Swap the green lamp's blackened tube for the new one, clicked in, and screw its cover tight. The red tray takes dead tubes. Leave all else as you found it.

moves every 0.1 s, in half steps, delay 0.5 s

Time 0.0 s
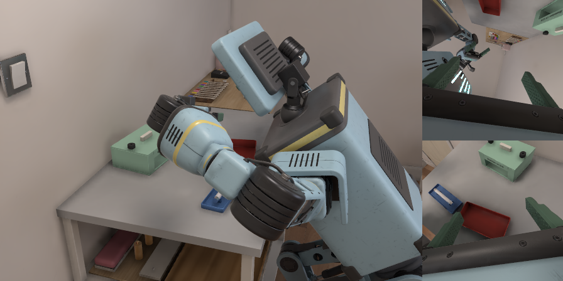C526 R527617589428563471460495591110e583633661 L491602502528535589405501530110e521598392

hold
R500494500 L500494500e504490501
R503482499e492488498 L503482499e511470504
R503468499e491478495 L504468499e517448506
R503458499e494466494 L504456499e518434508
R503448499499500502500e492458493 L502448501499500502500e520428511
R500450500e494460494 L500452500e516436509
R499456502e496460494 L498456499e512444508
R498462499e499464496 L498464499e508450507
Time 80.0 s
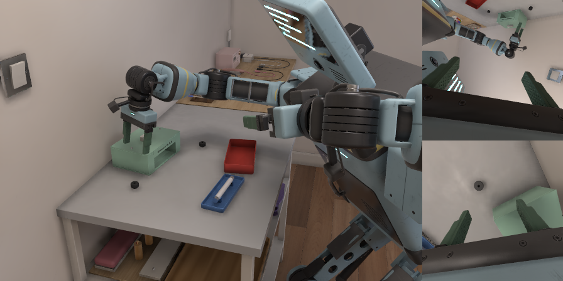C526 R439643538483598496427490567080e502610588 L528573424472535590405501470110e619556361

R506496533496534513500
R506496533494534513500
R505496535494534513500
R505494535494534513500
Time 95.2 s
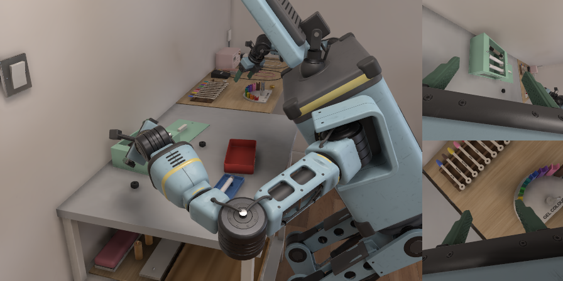C526 R534642716464582545578500563076e627600666 L444629520463540584548431554110e511628417

L499492544481510527500e482474536
L497492535484508524500e486476531
L498496527488504519500
L499496516492502512500
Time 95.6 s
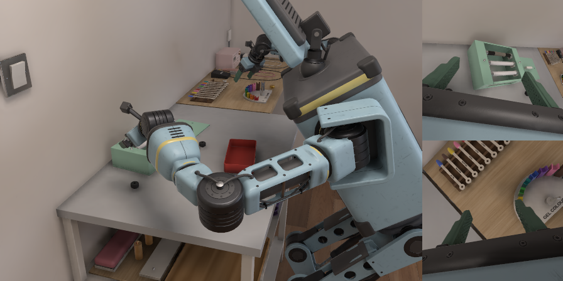C526 R534642716464582545578500563076e627600666 L441630540458548577574470560110e500619433

L499498508496502507500
hold
L500500500
hold
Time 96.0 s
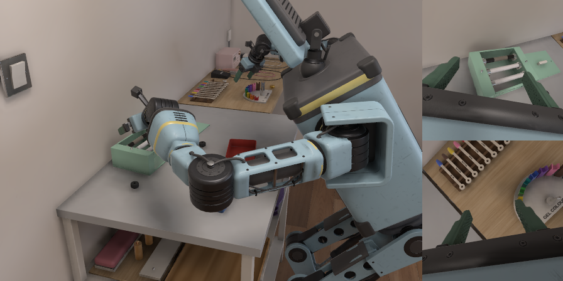C526 R534642716464582545578500563076e627600666 L440628549453550573582495557110e497615440

hold
R484500478500490500460 L500502500500500500460
R465500451500480500460 L500504500500500500460
R449500429500472500460 L500504500500500500460
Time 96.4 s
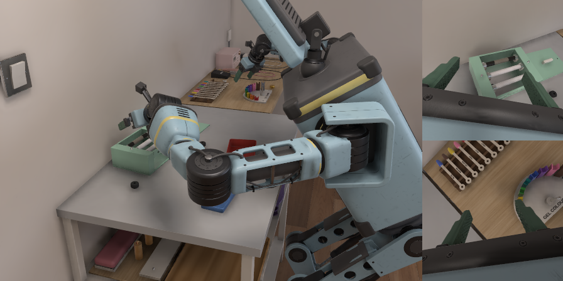C526 R534642716464582545578500563076e627600666 L440628550451550572583500556110e497614441

R439502415500466500469 L500504500500500500460
R435502408501462498500 L500504500500500500460
R434502405501462498500e462512515 L500506500500500500460
R435500408498462499500e457516516 L500506500500500500460
R437500408498462499500e455514515 L500506500501500498467
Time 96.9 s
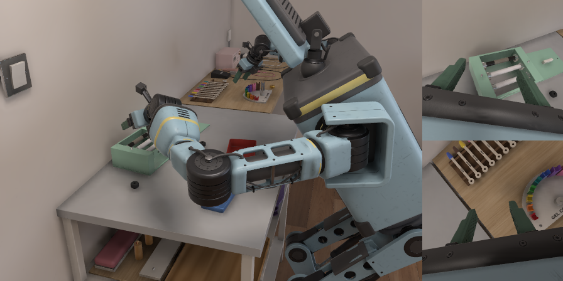C526 R529642709460582541571500570049e626600667 L440628550451550572583500556083e497615441

R437500408500462500500e447514515 L500506500
R436502406500462500500 L501508498
R438502406500464500500 L500508500
R438502406498464499500 L500508500
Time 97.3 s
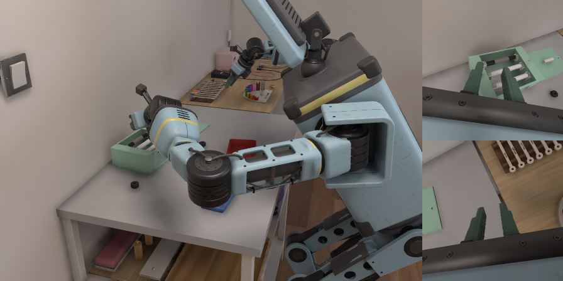C526 R513642686450582527546499589025e617602670 L440629550451550572583500556018e497615441

R437500408498462499500 L500508500
R437500408500462500500 L500508500
R440500407500462500500 L500508500
R440500407501462498500 L500508500
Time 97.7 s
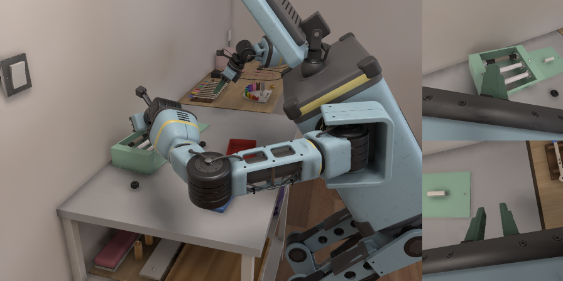C526 R501642668445582513522499598025e608604672 L440631550451550572583500556000e497616441

R440500407500462500500e413510489 L500508500
R440500407500464500500e411512482 L500508500
R441500410500464500500e409516475 L500506500
R441502408498462499500e407514468 L500506500
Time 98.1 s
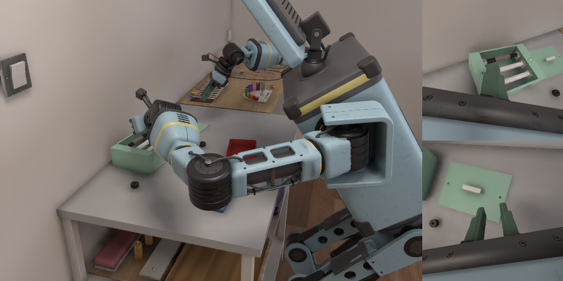C526 R487642648444583497493499600025e592608674 L440632550451550572583499556000e497617441

R441502408498462499500e409510462 L500508500498500499500
R441500408500462500500e409508456 L501506498
R441500408500464500500e413504451 L500502500
R441500410500464500500 L500504500
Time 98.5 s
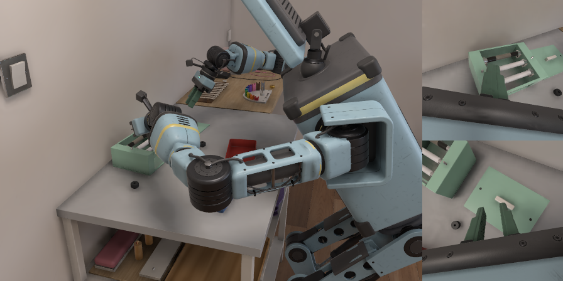C526 R473642627448583482466499594025e572612671 L440634550451550572583500556000e497618441

R441500410500462500500 L500504500
R443500410500462500500
R443500410500464500500 L500504500
R446500413500466500500
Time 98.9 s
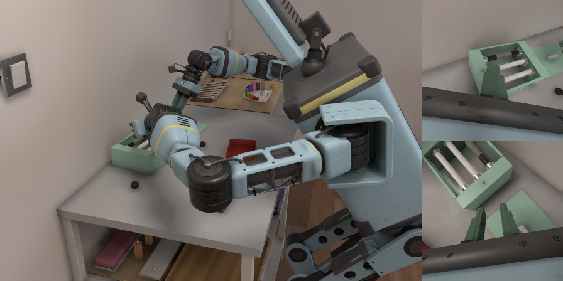C526 R460643606456584467440500580025e552614663 L440636550451551571583500556000e497618441

R459500432500472500500 L500504500
R470500455499482502500
R484500478499492502500
hold
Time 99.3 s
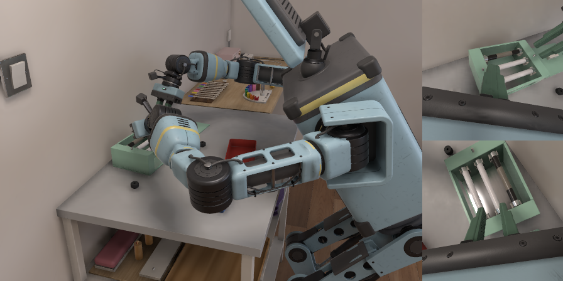C526 R448643586468584456420500560025e533615648 L440636550451551571583500556000e497619441

R500500500500500500500
hold
R496502501 L497502501
R476510496 L479510512
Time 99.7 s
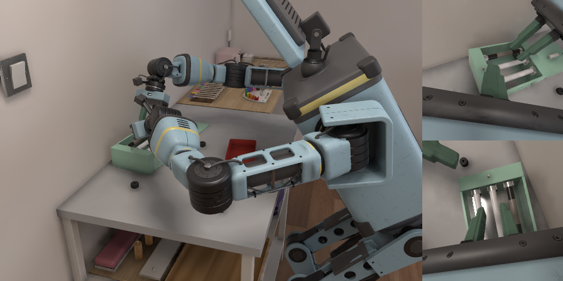C526 R439643573476584451410500544025e521614632 L440637550451550571583500556000e497619441

R454520492 L458522526
R443532488 L437534541e486504563
R444542490 L423540549e487504580
R466544493 L428540546
R490542499 L444542537
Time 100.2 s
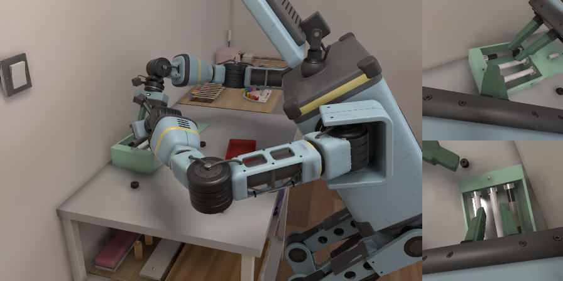C526 R439643573476584451410500544025e520614631 L440637550451550571583500556000e497619441

R499538502 L468536521
R500532500 L487530508
R501520498 L496530499
L500526500
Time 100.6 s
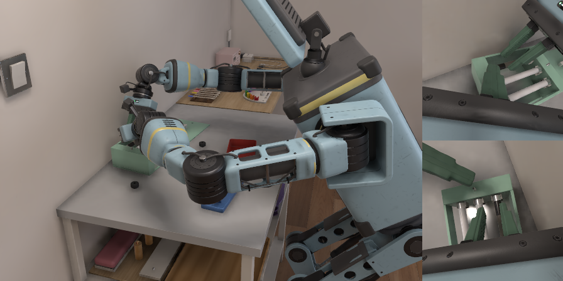C526 R428650571477584451410500543025e514614618 L427643558452551571583499556000e495620454

L501528498498500499500
L501528498
hold
hold
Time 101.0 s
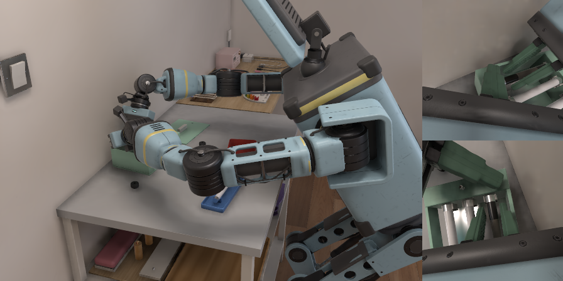C526 R427658571476584451410500544025e514618616 L419651564452551571583500556000e494624465

hold
hold
R496502501
hold
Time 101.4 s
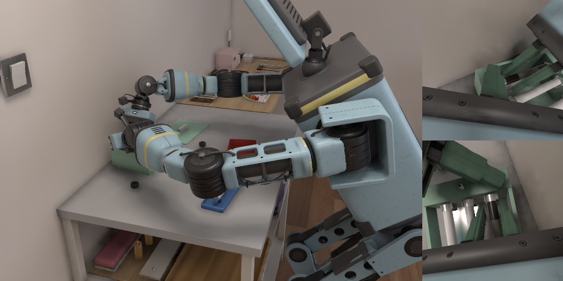C526 R427659570476584451410500544025e514618616 L419651564451548573583500556000e495625464

R496502501
hold
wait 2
R497502501500500500475
hold
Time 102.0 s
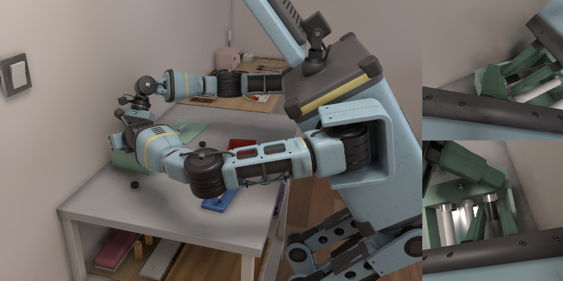C526 R427659570476584451410500544025e514618615 L419651564451547573583500556000e495625464

hold
hold
hold
hold
R498496499
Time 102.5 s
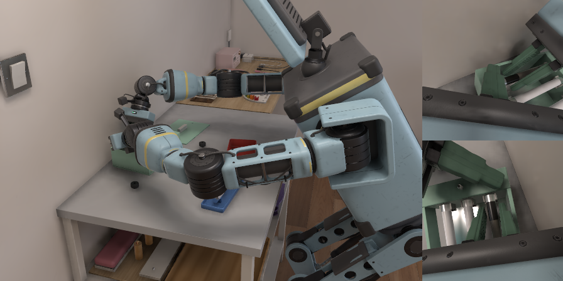C526 R426659571476584451410500544016e514618615 L419651564451547573583500556000e495625464

R498492499
R497486501
R497482501
R497480501
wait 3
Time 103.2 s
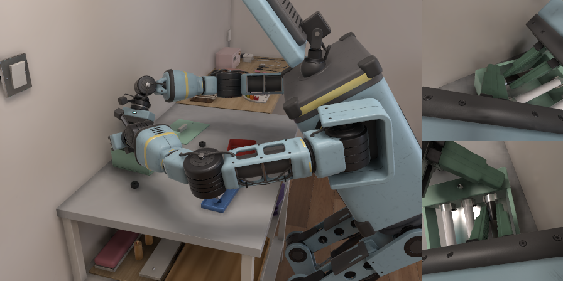C526 R426659570476584451410500544014e514618616 L419651564451547573583500556000e495625464

hold
hold
R498504499
R498506499
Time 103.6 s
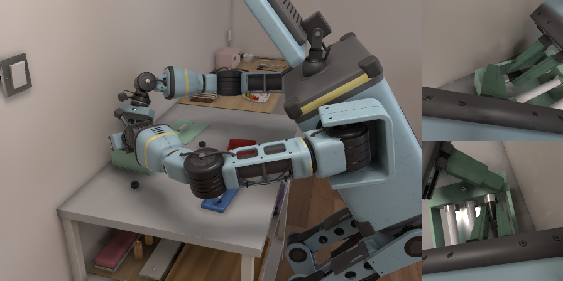C526 R426656571476584451410500544014e514617616 L419651564450547573583500556000e495625464

hold
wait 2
R497476501 L505506491495500496500
R503450499 L509482484
R528434492 L512448476498500499500
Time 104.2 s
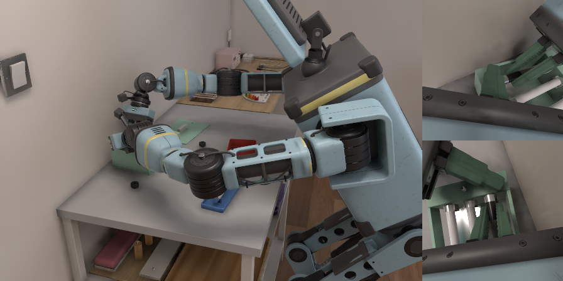C526 R426656570476584451410500544014e514617616 L419651564450547573583500556000e495625464

R557436487 L517422468502500501500
R578460481 L518444445502500501500
R586486475 L514476425e511486421
R574502478 L508502410
R555502486 L507512408498500499500
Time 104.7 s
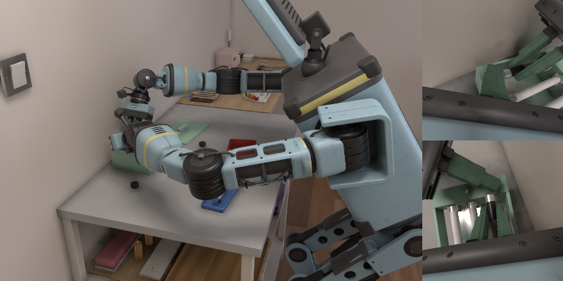C526 R427651570476584451410500544014e514615616 L420651562451549572583500556000e494624462

R532502491 L507520408497500497500
L507518414
L504514430
L503512453
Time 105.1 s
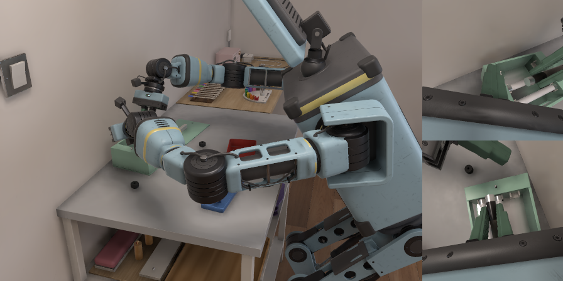C526 R442642566475584451410499544014e520614630 L424639551451548572583500556000e495619448

L502506475
L501502492498500499500
hold
hold
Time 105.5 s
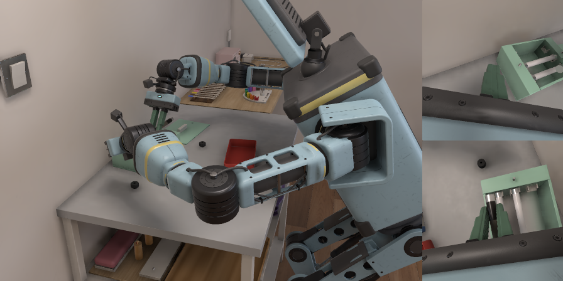C526 R449642564476584451410500544014e523615635 L425642531451550572582500557000e501621432

hold
hold
R500498500
hold
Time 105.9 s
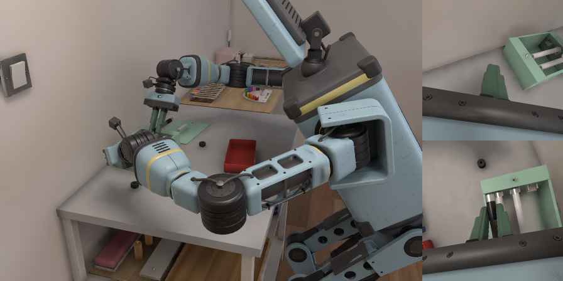C526 R449642564476584451410500544014e523615635 L426644524451550571583500556000e503622427

R500498500
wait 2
B499500500
B493504500
B480511500
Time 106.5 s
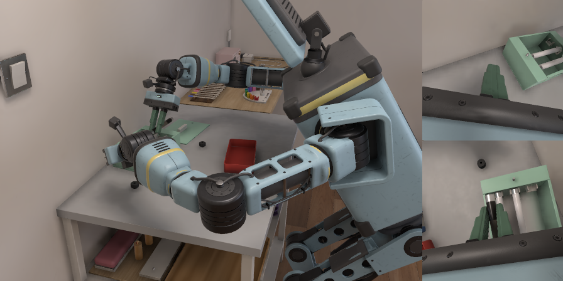C526 R449642564476584451410500544014e523615635 L426644524451550571583500556000e503621427

B467518501
B458523501
L505496497 B456524501
R500500500 B460521501
B471515501
B486508500
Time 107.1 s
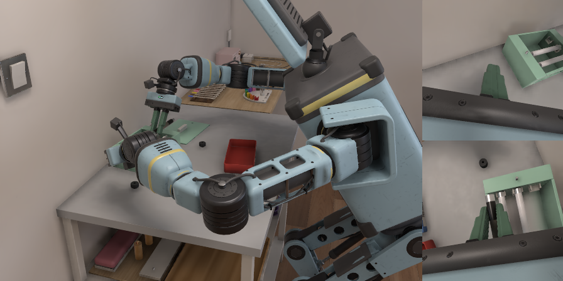C526 R454643561477584450410501544014e530615630 L430644521451551571583500556000e511621422

hold
hold
hold
hold
